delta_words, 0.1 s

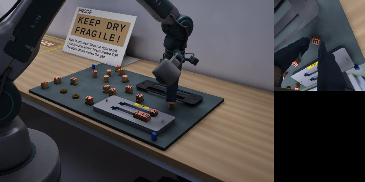R 124 460 964, -2 100 0, -1 0 -100, 28. Base. Camera 523, 1 41 91, 100 -1 0

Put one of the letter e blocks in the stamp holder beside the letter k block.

R left 1 tipright 1
